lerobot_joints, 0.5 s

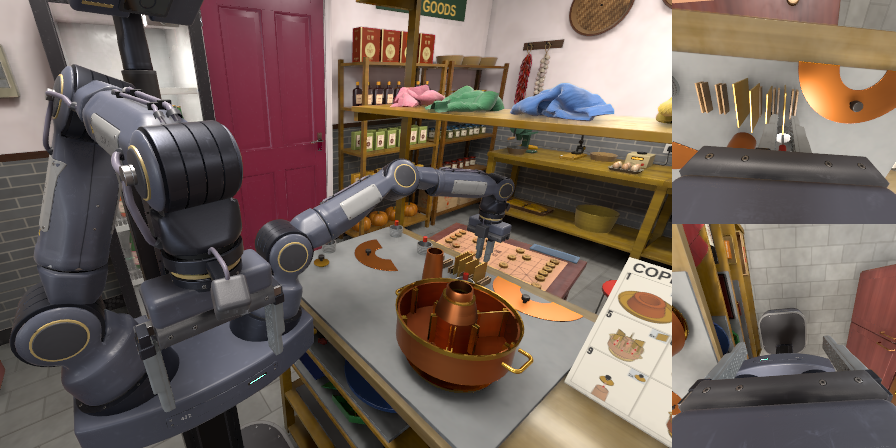R joints 91 -42 99 92 22 84 6, 375 -39 1172, 0 0 -100, 0 -100 0, 110. L joints 80 51 27 31 -29 83 21, 227 802 958, 0 -1 -100, 100 -4 0, 16. Torso joints 562. Base. Camera 664 -105 1458, -73 56 -40, 61 79 -1
{"right_j1.pos": 91.3, "right_j2.pos": -41.8, "right_j3.pos": 99.0, "right_j4.pos": 92.0, "right_j5.pos": 21.6, "right_j6.pos": 84.3, "right_j7.pos": 6.3, "right_grip.pos": 100, "left_j1.pos": 80.5, "left_j2.pos": 50.6, "left_j3.pos": 27.3, "left_j4.pos": 31.4, "left_j5.pos": -29.0, "left_j6.pos": 82.5, "left_j7.pos": 20.9, "left_grip.pos": 15, "t1.pos": 561.7, "forward.pos": 0.0, "left.pos": 0.0, "turn_left.pos": 0.0}

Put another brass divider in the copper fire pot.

{"right_j1.pos": 91.3, "right_j2.pos": -41.8, "right_j3.pos": 99.0, "right_j4.pos": 92.0, "right_j5.pos": 21.6, "right_j6.pos": 84.3, "right_j7.pos": 6.4, "right_grip.pos": 100, "left_j1.pos": 80.7, "left_j2.pos": 50.8, "left_j3.pos": 27.1, "left_j4.pos": 32.8, "left_j5.pos": -28.9, "left_j6.pos": 80.6, "left_j7.pos": 22.1, "left_grip.pos": 15, "t1.pos": 561.6, "forward.pos": 0.0, "left.pos": 0.0, "turn_left.pos": 0.0}
